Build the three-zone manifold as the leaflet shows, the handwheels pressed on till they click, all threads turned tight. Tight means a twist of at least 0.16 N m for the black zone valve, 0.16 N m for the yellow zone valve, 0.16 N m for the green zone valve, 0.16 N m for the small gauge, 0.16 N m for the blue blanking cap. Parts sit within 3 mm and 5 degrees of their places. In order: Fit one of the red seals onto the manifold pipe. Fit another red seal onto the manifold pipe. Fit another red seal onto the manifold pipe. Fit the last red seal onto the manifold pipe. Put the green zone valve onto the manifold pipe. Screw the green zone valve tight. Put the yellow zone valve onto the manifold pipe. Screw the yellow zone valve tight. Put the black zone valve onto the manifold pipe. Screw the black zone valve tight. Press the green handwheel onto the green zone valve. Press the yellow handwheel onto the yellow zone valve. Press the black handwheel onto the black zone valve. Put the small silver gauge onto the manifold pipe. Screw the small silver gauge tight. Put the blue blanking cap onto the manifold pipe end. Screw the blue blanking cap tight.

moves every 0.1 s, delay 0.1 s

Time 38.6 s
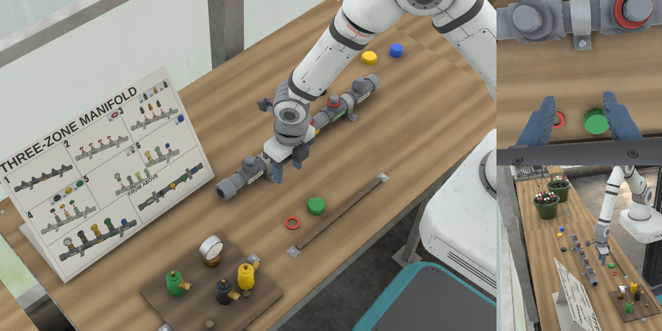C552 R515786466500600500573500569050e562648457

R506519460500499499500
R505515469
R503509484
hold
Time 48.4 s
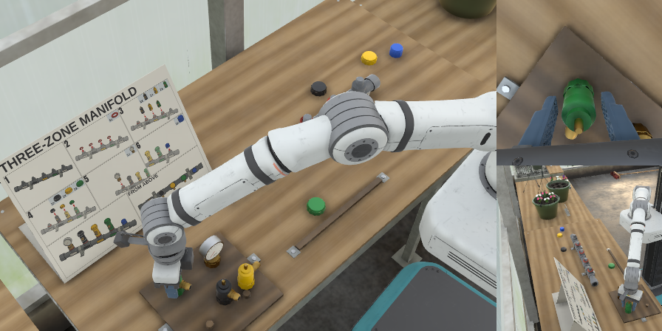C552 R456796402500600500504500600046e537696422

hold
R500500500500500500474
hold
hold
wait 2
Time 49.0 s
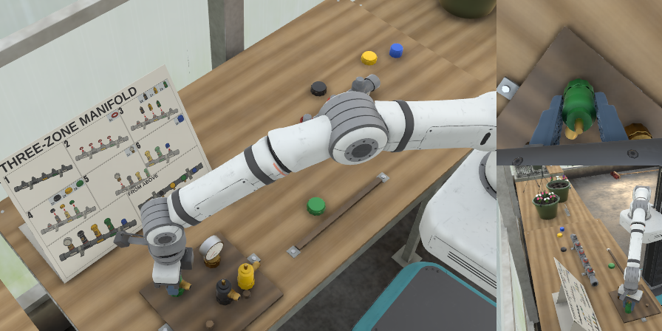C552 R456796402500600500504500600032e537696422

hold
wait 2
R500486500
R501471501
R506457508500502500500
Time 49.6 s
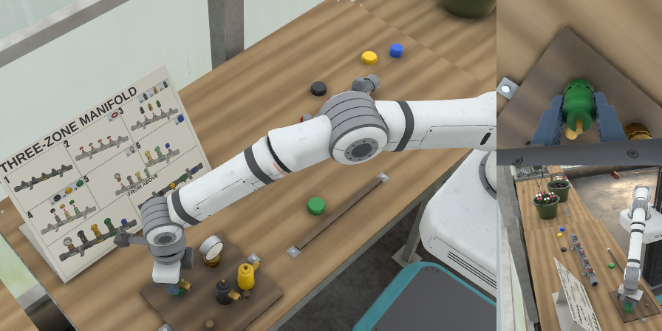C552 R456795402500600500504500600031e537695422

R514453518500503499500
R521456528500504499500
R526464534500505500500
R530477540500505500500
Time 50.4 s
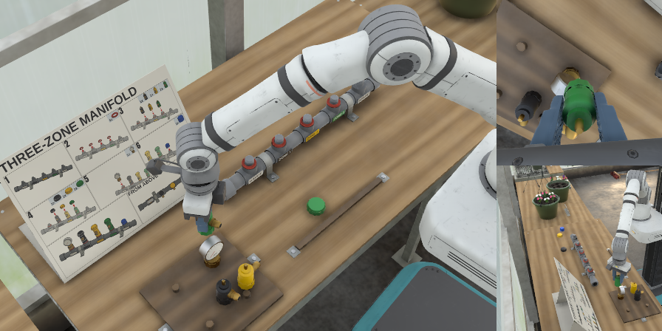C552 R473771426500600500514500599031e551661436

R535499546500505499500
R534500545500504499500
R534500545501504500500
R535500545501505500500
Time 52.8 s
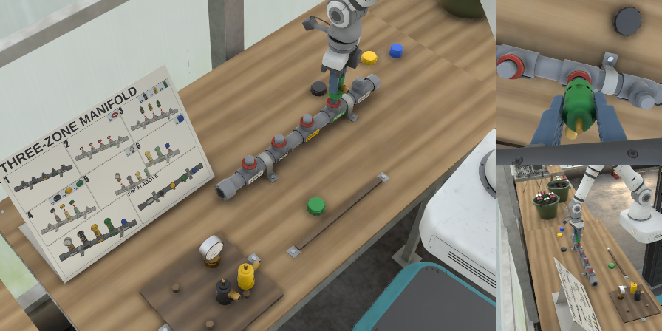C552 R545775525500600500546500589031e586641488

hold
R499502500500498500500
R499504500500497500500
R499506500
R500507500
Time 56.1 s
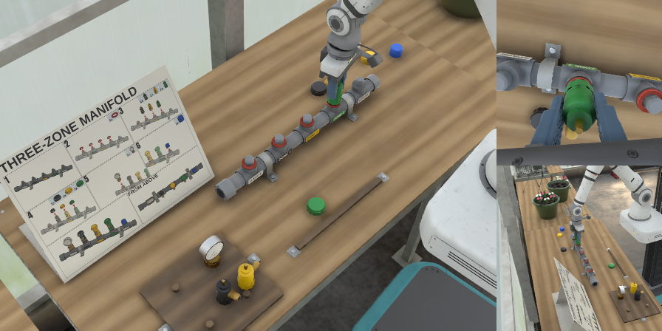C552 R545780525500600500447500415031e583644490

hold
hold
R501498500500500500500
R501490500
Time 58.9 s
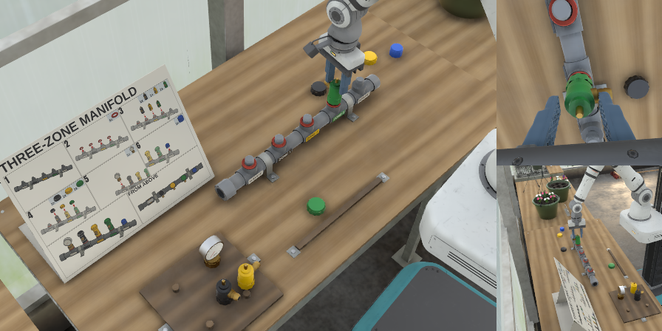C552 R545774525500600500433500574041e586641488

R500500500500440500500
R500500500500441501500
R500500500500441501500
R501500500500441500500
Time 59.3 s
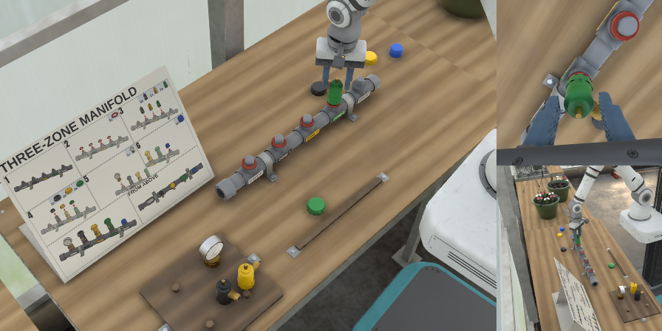C552 R545774525500600500400500499041e586641488

R500500500500444500500
R500499500499464500500
R500500500500486500500
R500500500500498500500
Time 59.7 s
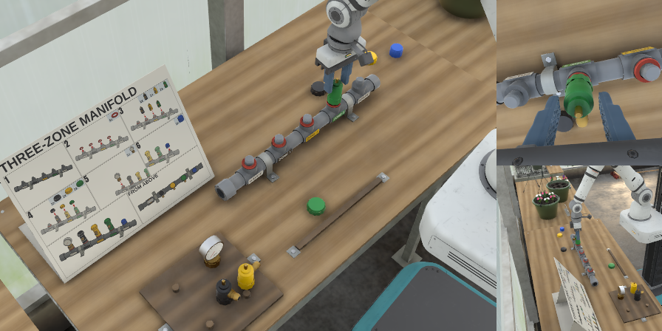C552 R545774525500600500420500440041e586641488

hold
hold
R501500500500500500479
hold
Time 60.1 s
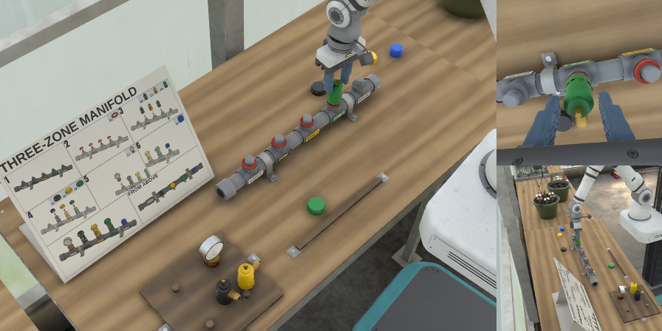C552 R545774525500600500420500440041e586641488

hold
hold
R500499500500504500500
R500500500500524500500
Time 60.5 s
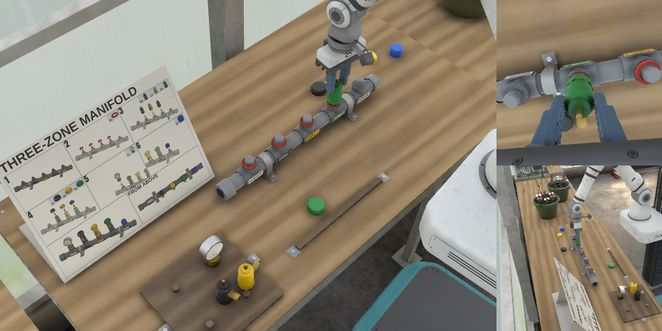C552 R545774525500600500420500440031e586641488

R500500500500545500500
R500500500500557500500
R500500500501559500500
R500500500501559499500
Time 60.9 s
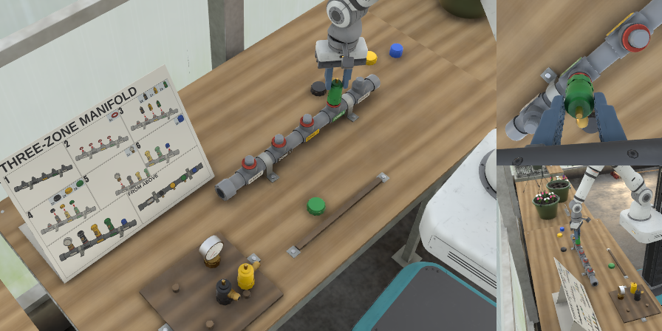C552 R545774525500600500400500498031e586641488

R500500500500559499500
R500500500500560500500
R500500500500560499500
R500500500500559499500
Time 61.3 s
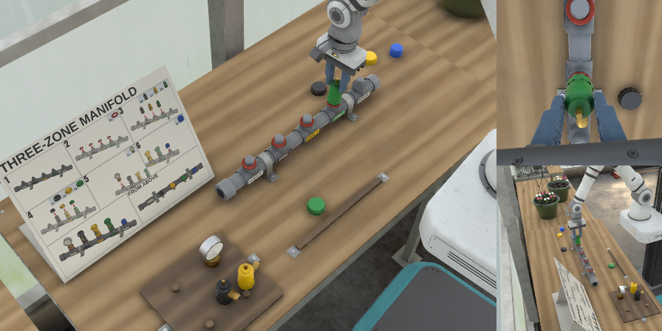C552 R545774525500600500433500574031e586641488

R501500500500559499500
R501499500500560500500
R501499500500560500500
R501499499500559499500
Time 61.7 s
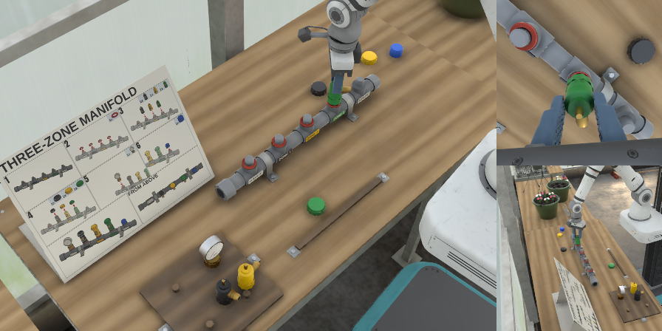C552 R545775525500600500500500600031e586641488

R501499499500559499500
R501499499500559499500
R501499499500560500500
R500499499500560500500
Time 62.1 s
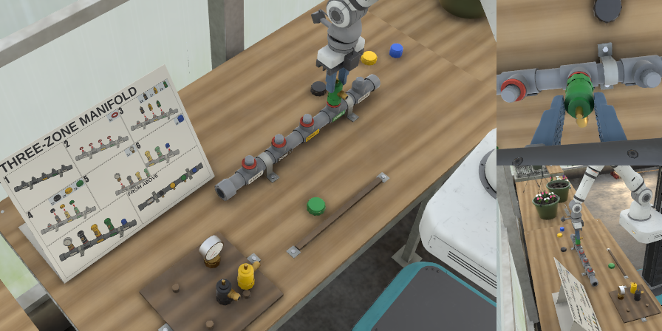C552 R545775525500600500581500559031e586641488

R500499499500559499500
R500499499500559499500
R500499499500559499500
R500499499500560499500
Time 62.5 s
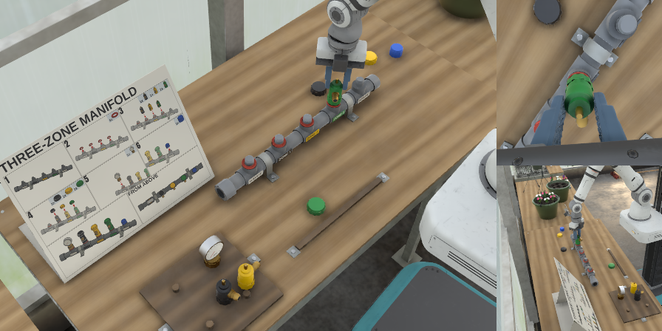C552 R545775525499600500598501478030e586641488

R500499499500560499500
R500499499500559499500
R500499499500559499500
R499499499500560500500
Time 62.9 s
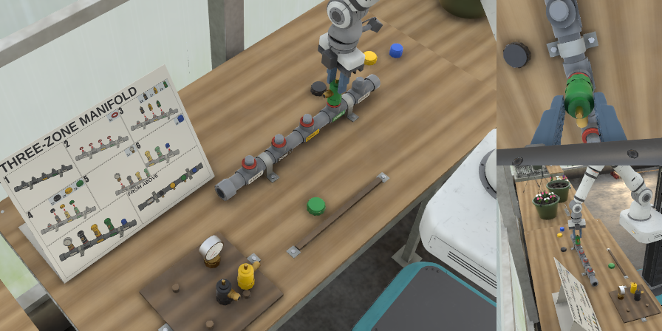C552 R545775525500600500548500412031e586641488

R499499499500560500500
R499499499500559500500
R499499500500555500500
R499499500500536500500
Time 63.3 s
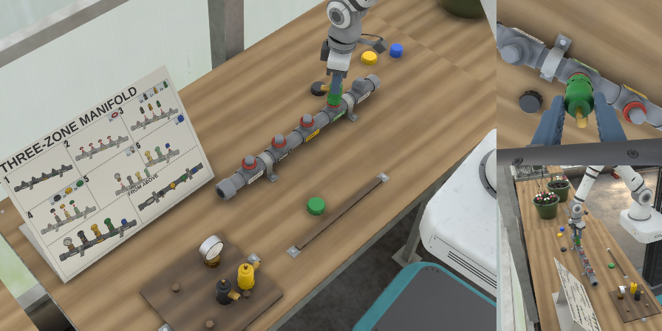C552 R545775525500600500477500403031e586641488

R499499500500515500500
hold
hold
R499499500501500500511
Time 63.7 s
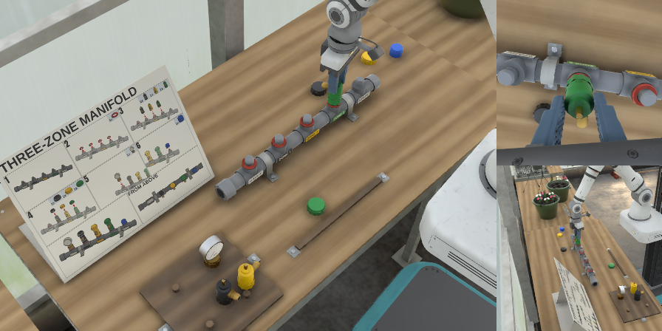C552 R545775525500600500447500415030e586641488

hold
hold
R500500500500499500500
R501500500500495500500
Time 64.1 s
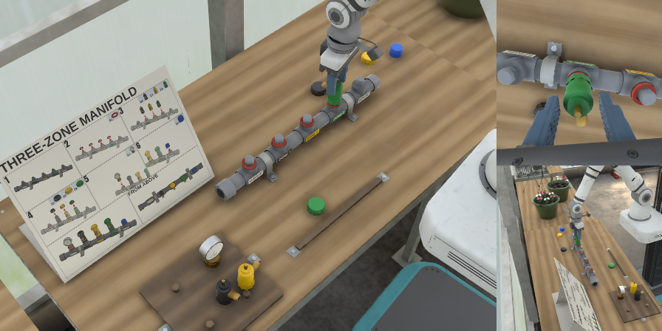C552 R545775525500600500446501416041e586641488

R501500500500476500500
R500499500500455501500
R500500500499443501500
R500500500499441500500
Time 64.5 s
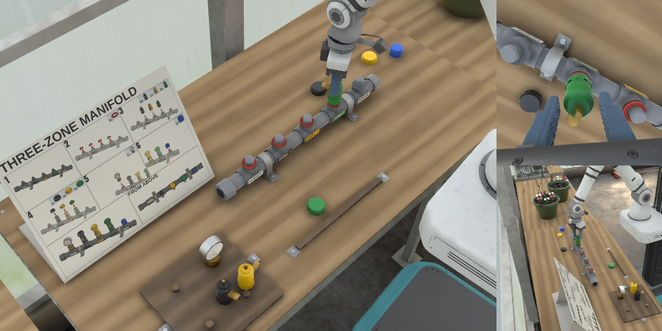C552 R545775525500600500486500401041e586641488

R500500500500441500500
R500499499500441500500
R501499499500441500500
R500500500499440500500
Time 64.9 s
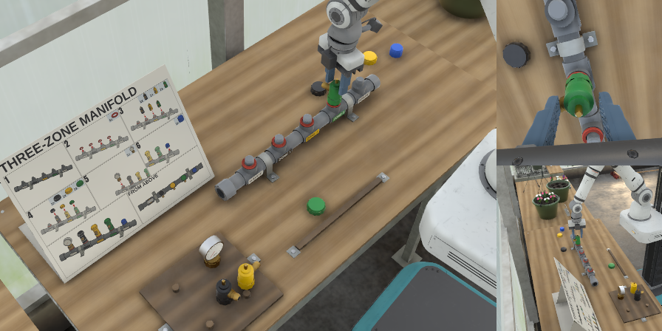C552 R545775525500600500565500424041e586641488

R500500500499440500500
R500500500499441500500
R500500500500441501500
R500500500500441501500
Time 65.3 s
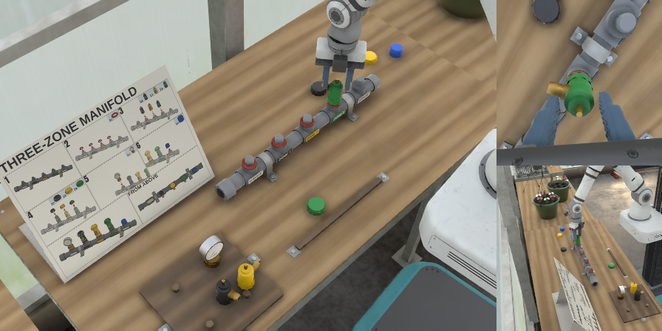C552 R545775525500600500599500488041e586641488

R500500500500440500500
R500499500500440500500
R500500500499441500500
R501500500499441500500
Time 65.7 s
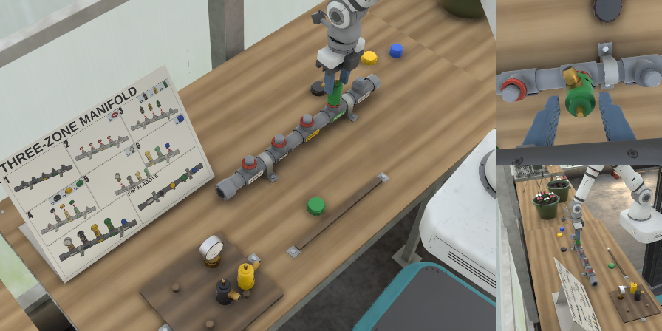C552 R545775525500600500575500566041e586641488

R501500500500440500500
R500499500500440501500
R500499500500441500500
R500500500500441500500
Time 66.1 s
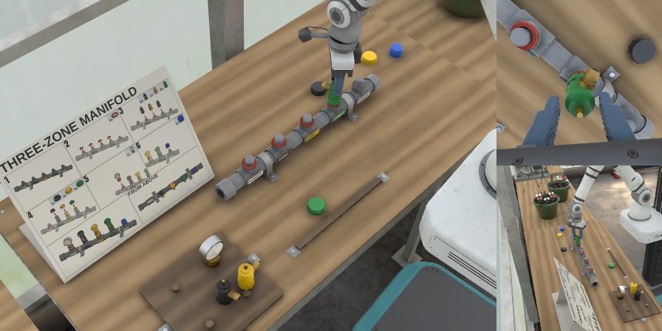C552 R545775525500600500489500599041e586641488

R500500500500440500500
R500500500499440500500
R500500500499441500500
R500500500500441501500
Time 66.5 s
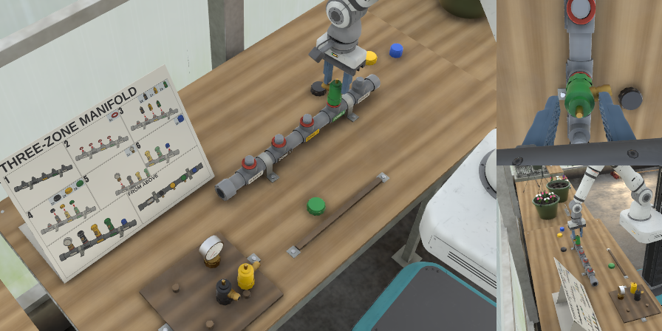C552 R545775525501600500418501558041e586641488

R500500500500441501500
R501499500500441500500
R500500500500440500500
R500500500500444500500
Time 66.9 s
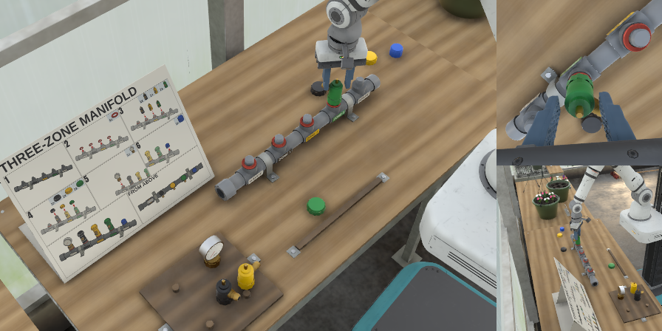C552 R545775525500600500403501478041e586641488

R500500499499464500500
R500499500499486500500
hold
R500500500
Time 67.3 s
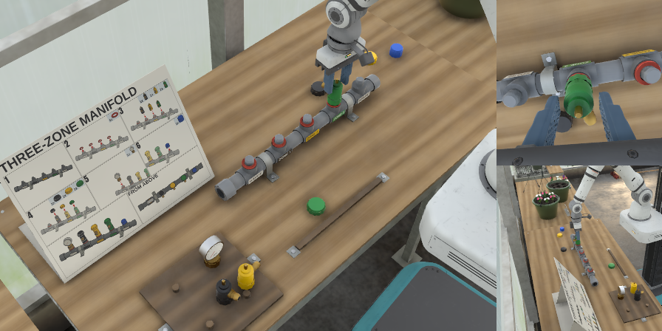C552 R545775525501600500421500439041e586641488

hold
hold
R500500500500500500479
hold
hold
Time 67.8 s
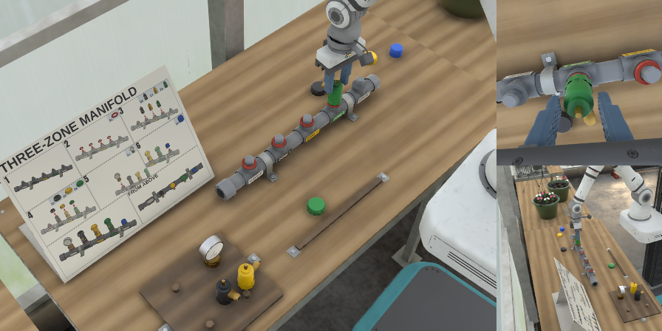C552 R545775525500600500421500439035e586641488

hold
hold
hold
R500499500501513500500
R500499500501535500500
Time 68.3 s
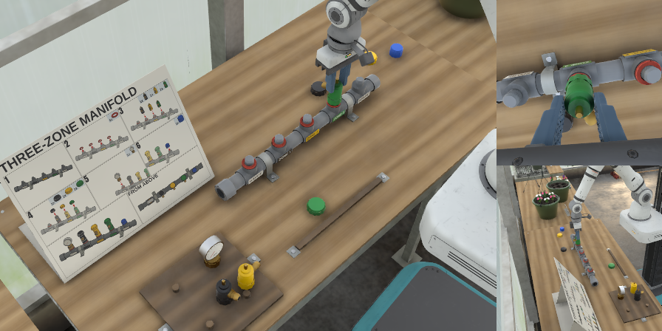C552 R545775525501600500420500440031e586641488

R500499500501552500500
R500499500500558500500
R500499500500559500500
R500499500500560499500
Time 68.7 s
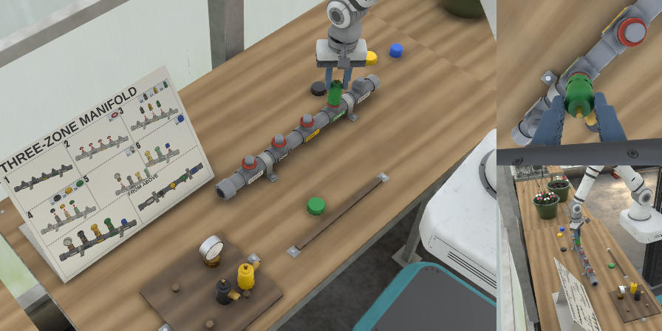C552 R545775525500600500400500508031e586641488

R500499500500560499500
R500499500500560499500
R500499500500559499500
R500499500500559499500
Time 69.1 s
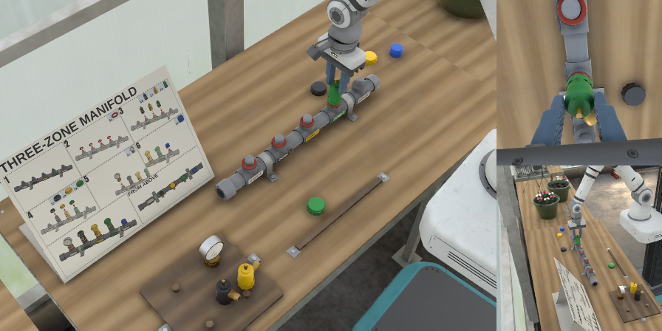C552 R545775525499600500440500580031e586641488

R500499499500560499500
R500499499500560499500
R500499499500559500500
R500499499500559500500
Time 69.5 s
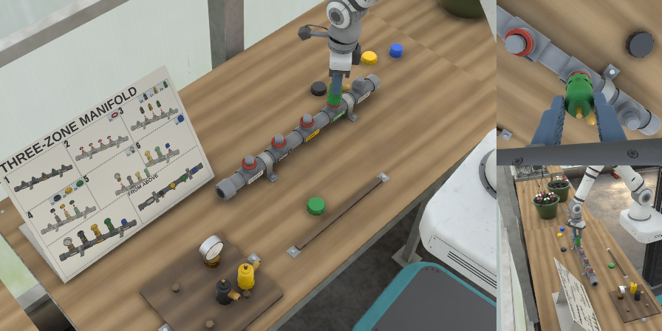C552 R545775525500600500510500600031e586641488

R500499499500560500500
R500499499500560500500
R500499499500560500500
R500499499500560499500
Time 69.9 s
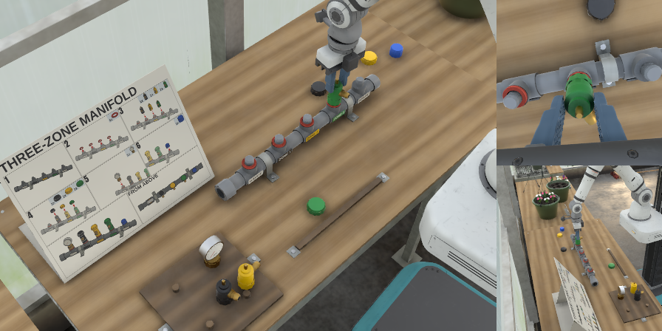C552 R545775525500600500587500550031e586641488

R500499499500560499500
R500499499500559499500
R500499499500559500500
R500499499500560499500
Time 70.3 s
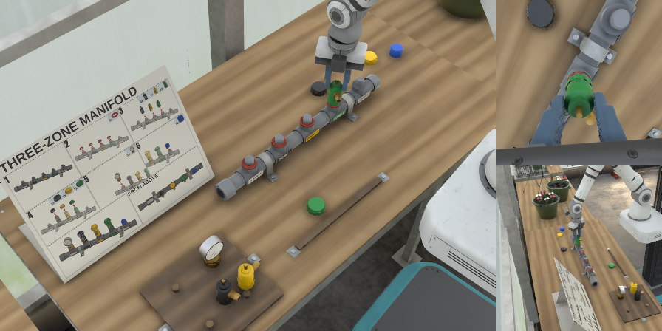C552 R545775525500600500595500468031e586641488

R500499499500560499500
R500499499500560499500
R500499499500559500500
R500499499500559500500
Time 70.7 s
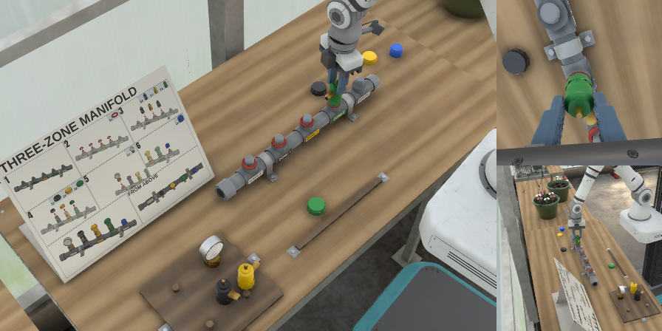C552 R545775525500600500538500408031e586641488

R500499499500560500500
R500499499500560499500
R500499500500547499500
R500499500500524500500
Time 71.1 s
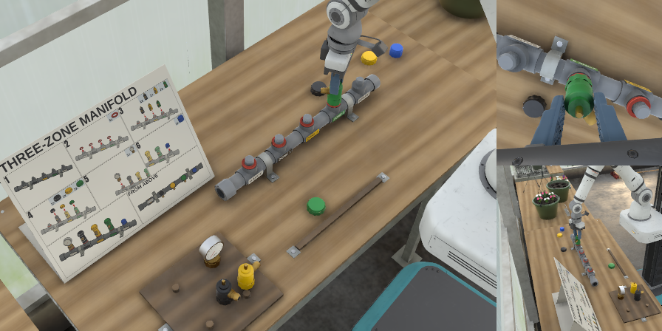C552 R545775525500600500458500409031e586641488

hold
R500499500501501500500
hold
hold
